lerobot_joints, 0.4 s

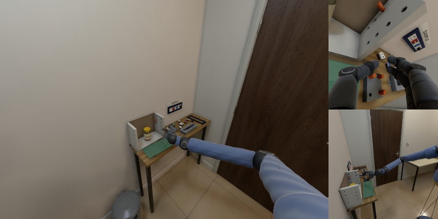R joints 51 50 -69 105 8 -64 115, 974 -313 112, 90 -20 -38, 14 -70 70, 19, tips 0 -22 177, 15 19 178, -15 20 178. Torso joints 705. Base. Camera 145 -32 735, 87 -25 -42, -27 -96 0
{"j1.pos": 50.6, "j2.pos": 49.5, "j3.pos": -69.1, "j4.pos": 105.1, "j5.pos": 8.0, "j6.pos": -64.4, "j7.pos": 115.2, "grip.pos": 13, "thumb_x.pos": 0.0, "thumb_y.pos": -21.7, "thumb_z.pos": 176.6, "index_x.pos": 15.2, "index_y.pos": 19.4, "index_z.pos": 178.1, "middle_x.pos": -15.2, "middle_y.pos": 20.4, "middle_z.pos": 178.3, "t1.pos": 705.3, "forward.pos": 0.0, "left.pos": 0.0, "turn_left.pos": 0.0}

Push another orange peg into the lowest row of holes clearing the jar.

{"j1.pos": 40.2, "j2.pos": 47.5, "j3.pos": -50.0, "j4.pos": 104.0, "j5.pos": -9.9, "j6.pos": -60.3, "j7.pos": 138.3, "grip.pos": 13, "thumb_x.pos": 0.0, "thumb_y.pos": -22.1, "thumb_z.pos": 176.8, "index_x.pos": 15.2, "index_y.pos": 19.8, "index_z.pos": 178.2, "middle_x.pos": -15.2, "middle_y.pos": 20.7, "middle_z.pos": 177.9, "t1.pos": 705.2, "forward.pos": 0.0, "left.pos": 0.0, "turn_left.pos": 0.0}
